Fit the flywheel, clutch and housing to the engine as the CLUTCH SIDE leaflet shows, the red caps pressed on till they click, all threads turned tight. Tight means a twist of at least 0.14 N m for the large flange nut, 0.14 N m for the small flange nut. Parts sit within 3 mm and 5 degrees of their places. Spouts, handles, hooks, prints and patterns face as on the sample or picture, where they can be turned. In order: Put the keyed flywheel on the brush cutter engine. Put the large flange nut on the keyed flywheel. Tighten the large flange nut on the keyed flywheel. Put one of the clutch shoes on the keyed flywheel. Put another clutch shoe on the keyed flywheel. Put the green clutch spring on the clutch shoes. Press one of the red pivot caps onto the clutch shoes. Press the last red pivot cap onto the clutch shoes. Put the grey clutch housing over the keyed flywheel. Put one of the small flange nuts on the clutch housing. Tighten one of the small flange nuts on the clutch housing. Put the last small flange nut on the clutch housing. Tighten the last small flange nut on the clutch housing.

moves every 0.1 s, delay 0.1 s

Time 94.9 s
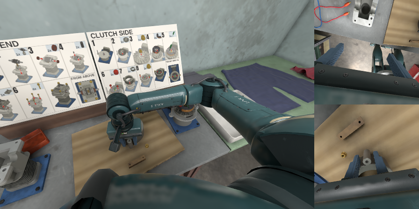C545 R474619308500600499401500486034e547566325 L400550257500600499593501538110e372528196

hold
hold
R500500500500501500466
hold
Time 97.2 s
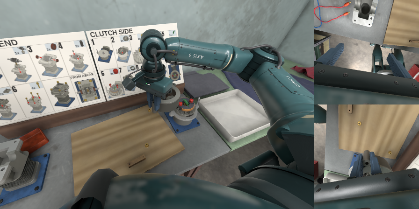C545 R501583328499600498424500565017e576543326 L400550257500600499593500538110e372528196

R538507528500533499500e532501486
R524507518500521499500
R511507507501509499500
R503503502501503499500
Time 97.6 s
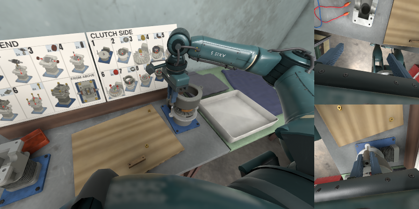C545 R517586339498600498463501593017e589543320 L400550257500600499593501538110e371528196

hold
R500499500
R500499500501499498500
hold
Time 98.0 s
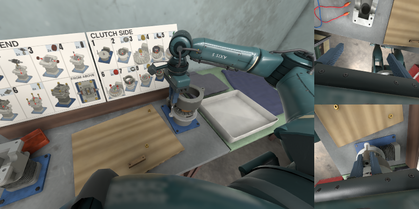C545 R518587340498600499465500594017e590543320 L400550257500600499593501538110e372528196

hold
R499501500
R499504500
R499505500
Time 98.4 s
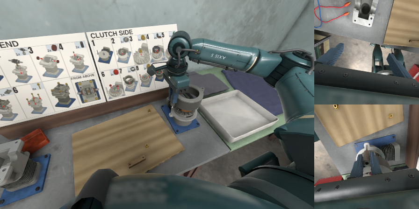C545 R518588340499600500465500594017e590543320 L400550257500600499593501538110e372528196

R500505500
R500505500
R500505499
R500503500
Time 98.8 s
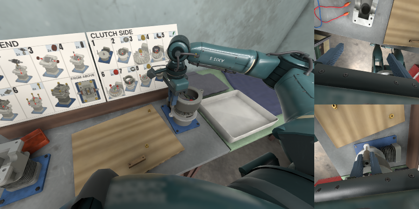C545 R518591340499600500465500594017e590545320 L400550257500600499593501538110e372528196

hold
hold
hold
R500506500
R500514499
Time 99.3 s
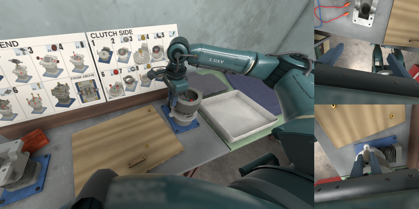C545 R518591340499600500465500594017e590545320 L400550257500600499593501538110e372528196

R500518500
R500517500
R500514500
R500512499
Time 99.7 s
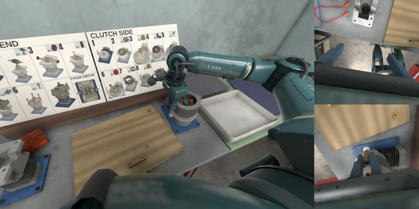C545 R518599340499600500465500594017e590548320 L400550257500600499593501538110e372528196

R500509500
R500506500
hold
R500500500500500500500
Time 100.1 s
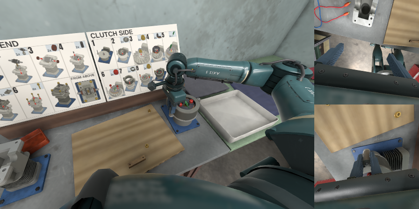C545 R518603340499600500465500594017e590550320 L400550257500600499593501538110e372528196

hold
hold
R500501500500500500510
hold
hold
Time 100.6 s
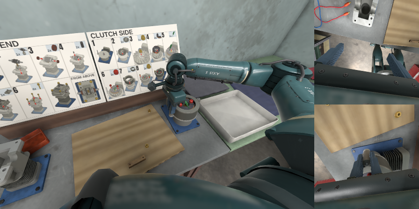C545 R518603340499600500465500594020e590550320 L400550257500600499593501538110e372528196

hold
R500498500
R500494500
R500485500
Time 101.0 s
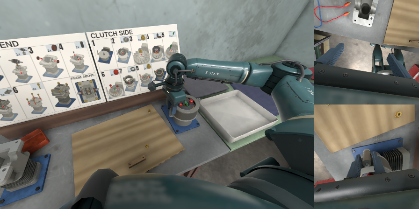C545 R518603340499600500465500594027e590550320 L400550257500600499593501538110e372528196

R500475500500499500500
R496474495500487500500
R489482487500467500500
R484493481499454500497
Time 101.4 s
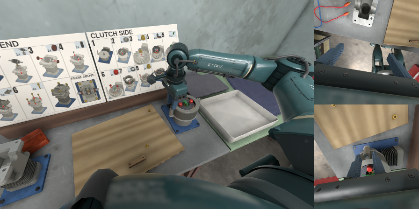C545 R517594339499600500457500590027e590547320 L400550257500600499593501538110e372528196

R483503480499449500500e488500506
R483510480500448500500e487500506
R483513480500448500500e486504506
R483515480500448500500
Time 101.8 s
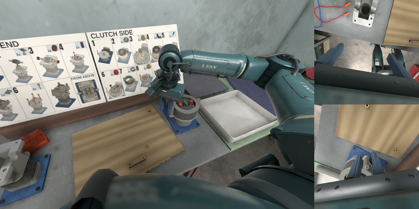C545 R510595331499600499407500537024e584546323 L400551257500600499593501538110e372528196

R483516480500449501500
R483517480499449501500
R484519480500448500500
R483520480500448500500
